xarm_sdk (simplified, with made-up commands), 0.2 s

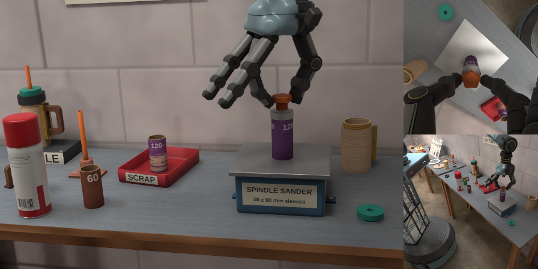R 801 1 202, 0 0 -100, -99 16 0, 31, tips 0 -28 176, 30 122 159, 0 27 178, -30 125 157. Base. Camera 216 -708 424, 48 82 -30, 85 -52 -6
arm.set_servo_cartesian([800.5, 1.1, 202.2, 179.9, -0.1, -99.2])
arm.set_gripper_position(175)
arm.move_thumb(0.0, -27.7, 176.1)
arm.move_index(30.3, 122.1, 159.4)
arm.move_middle(0.0, 27.0, 178.1)
arm.move_ring(-30.3, 124.8, 156.7)
base.move(0.0, 0.0, 0.0)

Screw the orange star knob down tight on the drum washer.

arm.set_servo_cartesian([800.6, 1.0, 202.2, 179.9, -0.1, -115.2])
arm.set_gripper_position(76)
arm.move_thumb(0.0, -18.7, 173.1)
arm.move_index(30.3, 120.1, 161.4)
arm.move_middle(0.0, 12.0, 173.1)
arm.move_ring(-30.3, 117.8, 162.8)
